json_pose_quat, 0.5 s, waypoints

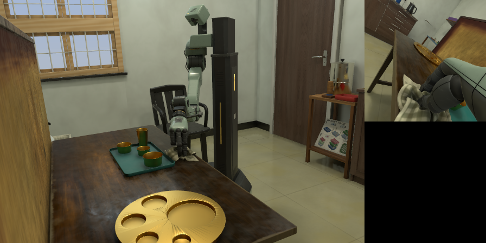R -133 776 745, -10 30 -95, -29 90 32, 0, tips 19 45 149, 30 60 150, 8 62 149, -14 52 68. Base. Camera -608 1824 1185, 40 -88 -25, -92 -40 -5
{"arm": {"position": [-0.133, 0.776, 0.745], "rotation": [0.024, 0.154, -0.975, -0.159], "gripper": 0.000, "thumb": [0.019, 0.045, 0.149], "index": [0.030, 0.060, 0.150], "middle": [0.008, 0.062, 0.149], "ring": [-0.014, 0.052, 0.068]}, "base": [0.000, 0.000, 0.000]}

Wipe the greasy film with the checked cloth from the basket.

{"arm": {"position": [-0.076, 0.728, 0.743], "rotation": [0.024, 0.154, -0.976, -0.154], "thumb": [0.024, 0.083, 0.132], "index": [0.025, 0.041, 0.142], "middle": [0.006, 0.045, 0.140]}}
